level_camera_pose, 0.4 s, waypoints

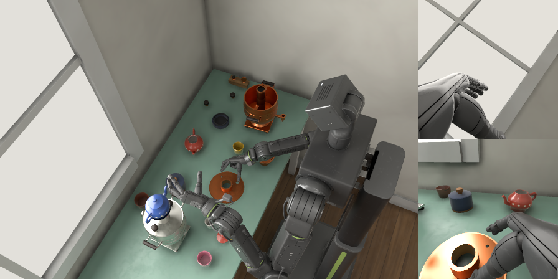R -54 1686 880, -39 77 -51, -80 0 60, 80, tips 13 -8 104, 19 83 106, 5 86 105, -8 34 56, -18 33 51. L -183 1164 608, -27 -2 96, 92 29 26, 81, tips 13 10 103, 18 -89 104, 3 -90 105, -11 -90 102, -24 -88 86. Base. Camera 1748, -8 84 54, 100 9 0
R487921470461577449420500560080t500500500i500500500m500500500r500500500l500500500 L454791402473498596592529526081t500500500i500500500m500500500r500500500l500500500 B500500500

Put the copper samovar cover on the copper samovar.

R482927465461577449420500560066t500510500i500499499m500491500r500500499l499500500 L454791402473498596592530526081
